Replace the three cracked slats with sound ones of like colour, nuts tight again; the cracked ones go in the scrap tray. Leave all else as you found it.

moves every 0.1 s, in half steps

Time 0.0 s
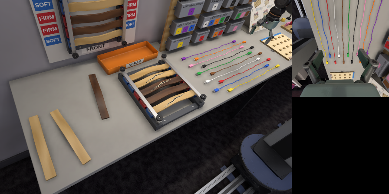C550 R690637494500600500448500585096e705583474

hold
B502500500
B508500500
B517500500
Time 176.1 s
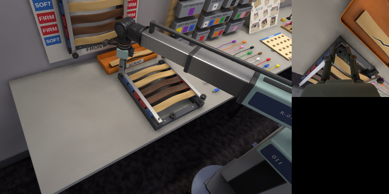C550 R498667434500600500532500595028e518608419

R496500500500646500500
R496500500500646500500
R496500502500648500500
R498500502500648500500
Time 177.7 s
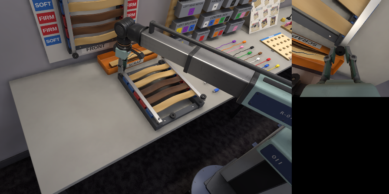C550 R497667434500600500459500409028e517608419

hold
hold
R500500500500488500511
R500500500500470500500
R500500500500430500500
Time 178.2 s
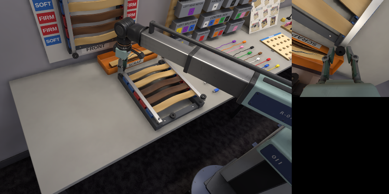C550 R497667434500600500462500407036e517608419

R500500500500392500500
R500500500500364500500
R500500500500356500500
R500500500500354500500
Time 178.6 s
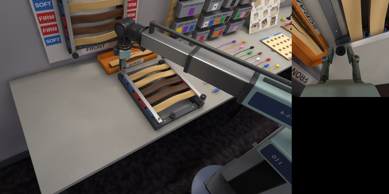C550 R497667434500600500537500407040e518608419

R500500500500354498500
R500500500500354498500
R500500500500352500500
R500500500500352500500
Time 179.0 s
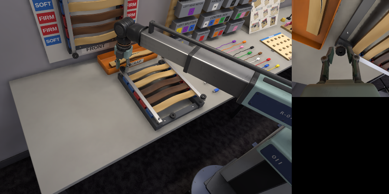C550 R497667434500600500596500471040e517608419

R500500500500354500500
R500500500500354500500
R500500500500354500500
R500500500500354500500
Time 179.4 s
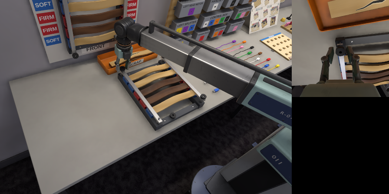C550 R497667434500600500582500557040e517608419

R500500500500354500500
R500500500500352500500
R500500500500352500500
R500500500500354500500
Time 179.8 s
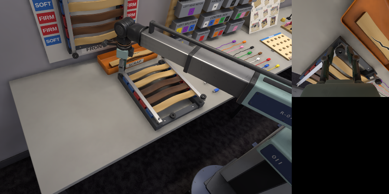C550 R497667434500600500507500600040e517608419

R500500500500354500500
R500500500500354500500
R500500500500352500500
R500500500500354500500
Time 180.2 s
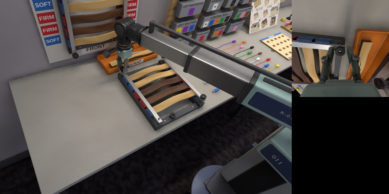C550 R497667434500600500426500568040e517608419

R500500500500354500500
R500500500500354500500
R500500500500362500500
R500500500500402500500
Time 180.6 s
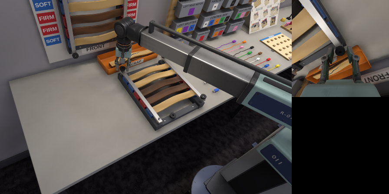C550 R497667434500600500401500486040e517608419

hold
hold
hold
hold
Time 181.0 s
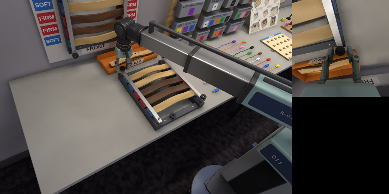C550 R497667434500600500406500465040e517608419

R500500500500512500461
R500500500500530500500
R500500500500570500500
R498500500500608500500
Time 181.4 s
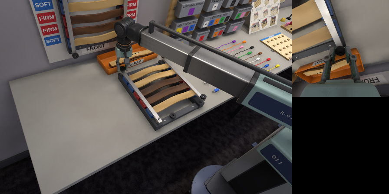C550 R498667434500600500402500482028e517608420

R498500500500634500500
R498500500500644500500
R498500500500646500500
R498500500500648500500
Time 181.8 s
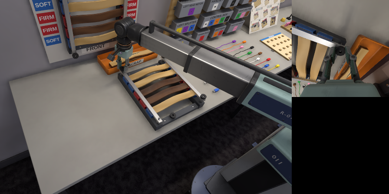C550 R498667434500600500421500561028e517608420

R498500500502646500500
R498500500500646500500
R498500500500646500500
R496500500500648500500
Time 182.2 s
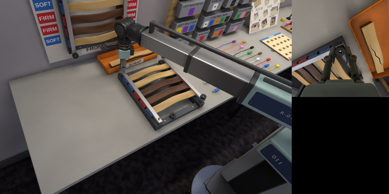C550 R498667434500600500499500600028e518608419

R496500500500648500500
R496500500500648500500
R498500500500646500500
R498500502500646500500
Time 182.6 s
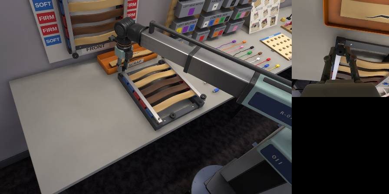C550 R498667434500600500578500563028e517608419

R498500502500646500500
R498500502500648500500
R498500502500648500500
R498500502500646500500
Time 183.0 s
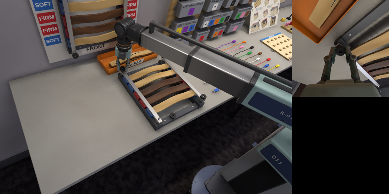C550 R498667434500600500599500489028e518608419

R498500502500646500500
R498500502500646500500
R498500502500648500500
R500500502500648500500
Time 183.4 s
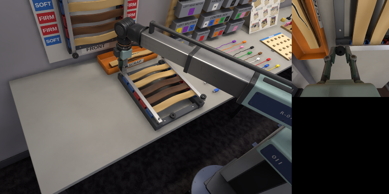C550 R497667434500600500544500410028e518608419

R500500502500648500500
R500500500500638500500
R500500500500596500500
R500500500500548500500
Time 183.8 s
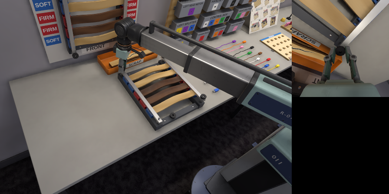C550 R497667434500600500465500406028e518608419

hold
hold
hold
R500500500500488500511
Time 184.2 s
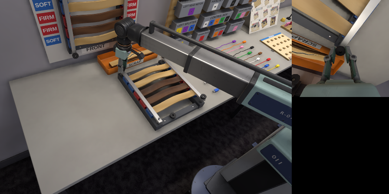C550 R497667434500600500459500409028e518608419

R500500500500470500500
R500500500500430500500
R500500500500392500500
R500500500500366500500
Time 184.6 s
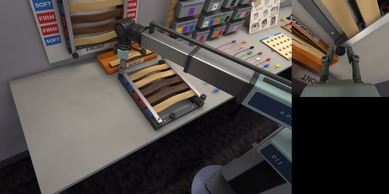C550 R497667434500600500504500400039e518608419

R500500500500356500500
R500500500500354500500
R500500500500354500500
R500500500500354500500
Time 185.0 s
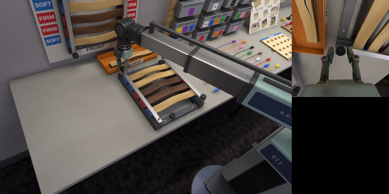C550 R497667434500600500580500441039e518608419

R500500500500354500500
R500500500500352500500
R500500500502352500500
R500500500502354500500
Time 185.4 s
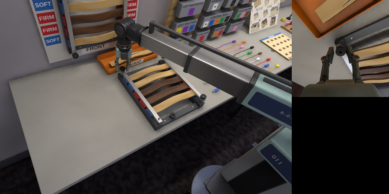C550 R497667434500600500596500526039e517608419

R500500500500354500500
R500500500500354500500
R500500500500352500500
R500500500500354500500
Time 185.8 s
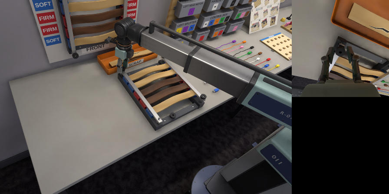C550 R497667434500600500539500592039e518608419

R500500500500354500500
R500500500500354500500
R500500500500352500500
R500500500500352500500
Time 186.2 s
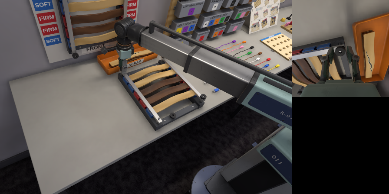C550 R497667434500600500453500588039e518608419

R500500500500354500500
R500500500500354500500
R500500500502354500500
R500500500502354500500
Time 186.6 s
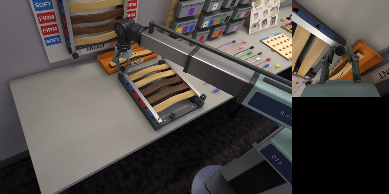C550 R497667434500600500404500529039e517608419

R500500500500362500500
R500500500500402500500
hold
hold
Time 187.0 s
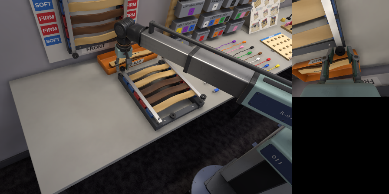C550 R497667434500600500406500466039e517608419

hold
hold
R500500500500512500461
R500500500500530500500
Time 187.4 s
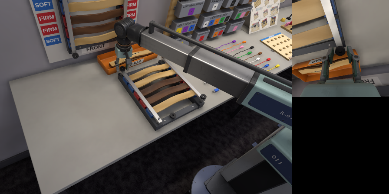C550 R497667434500600500405500468039e517608419

R500500500500570500500
R500500500500608500500
R498500500500634500500
R498500500500644500500
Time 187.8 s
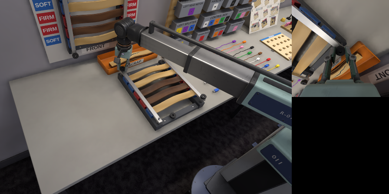C550 R498667434500600500405500532027e517608419

R498500500500646500500
R498500500500648500500
R498500500500648500500
R498500500500648502500
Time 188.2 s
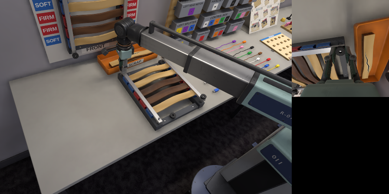C550 R498667434500600500466500594027e517609419

R498500500500646500500
R496500500500646500500
R496500500500646500500
R496500500500646500500
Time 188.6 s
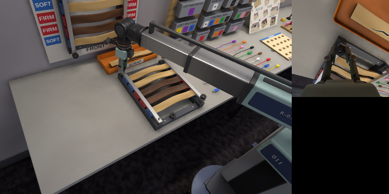C550 R498667434500600500552500585027e517609419

R496500500500646500500
R498500502500648500500
R498500502502648500500
R498500502502648500500
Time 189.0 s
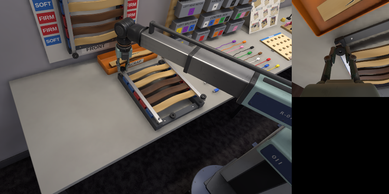C550 R498667434500600500599500512027e517609419

R498500502500646500500
R498500502500646500500
R498500502500646500500
R498500502500648500500
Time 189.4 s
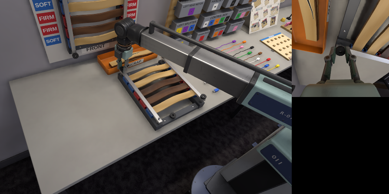C550 R497667434500600500571500430027e518609419

R498500502500648500500
R500500502500646500500
R500500502500646498500
R500500500500638498500
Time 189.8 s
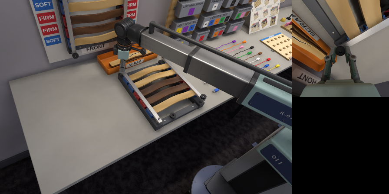C550 R497667434500600500490500401027e518609419

R500500500500598500500
R500500500500550500500
hold
hold
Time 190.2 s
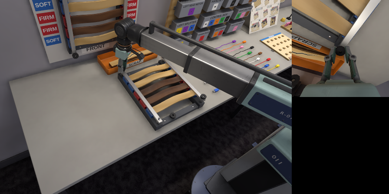C550 R497667434500600500459500409027e518609419

hold
R500500500500494500512
R500500500500480500500
R500500500500442500500
R500500500500402500500
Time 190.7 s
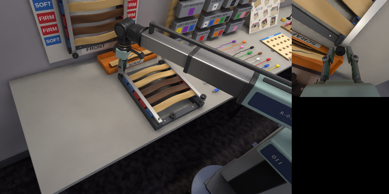C550 R497667434500600500471500404039e518609419

R500500500500374498500
R500500500500364498500
R500500500500362500500
R500500500500362500500
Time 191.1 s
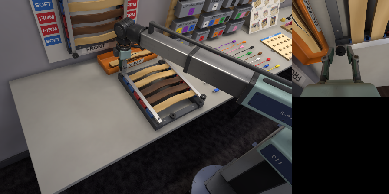C550 R497667434500600500538500408039e517609419

R500500500500362500500
R500500500500362500500
R500500500500362500500
R500500500500362500500
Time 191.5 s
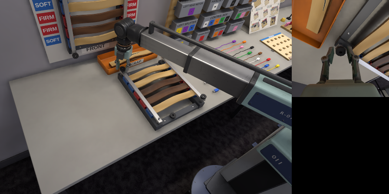C550 R497667434500600500597500478039e517609419

R500500500500362500500
R500500500500362500500
R500500500500362500500
R500500500500362500500
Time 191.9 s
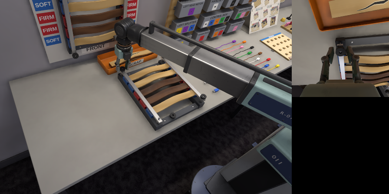C550 R497667434500600500581500558039e518609419

R500500500500362500500
R500500500500362500500
R500500500500362500500
R500500500500362500500
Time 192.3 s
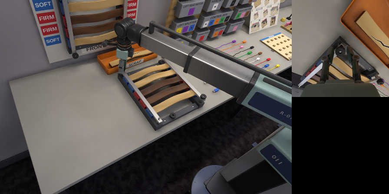C550 R497667434500600500510500599039e517609419

R500500500500362500500
R500500500502362500500
R500500500502362500500
R500500500500370500500
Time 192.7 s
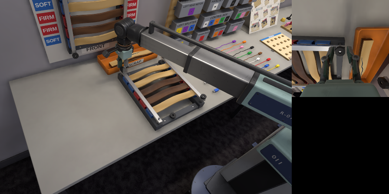C550 R497667434500600500432500574039e517609419

R500500500500410500500
R500500500500454500500
hold
hold
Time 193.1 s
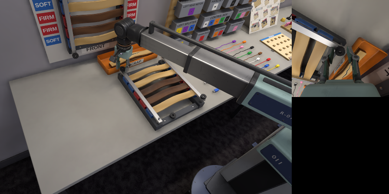C550 R497667434500600500409500541039e517609419

hold
R500500500500508500461
R500500500500520500500
R500500500500556500500
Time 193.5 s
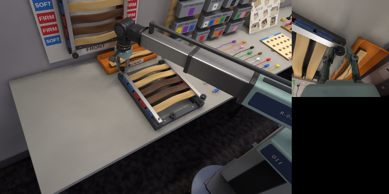C550 R497667434500600500412500548029e517609419

R500500500500594500500
R498500500500620500500
R498500500500628500500
R498500500500630500500
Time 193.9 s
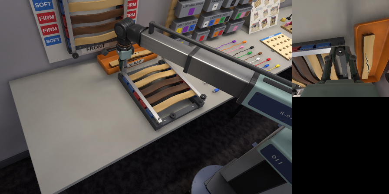C550 R498667434500600500464500593027e517609419

R498500500500632500500
R498500500500632500500
R498500500500632500500
R498500500500630500500
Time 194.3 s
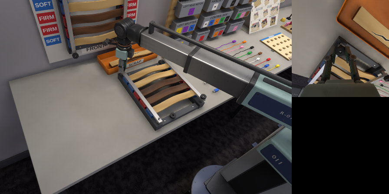C550 R498667434500600500543500590027e517609419

R498500500500630500500
R498500500500632500500
R498500500500632500500
R498500500500632500500
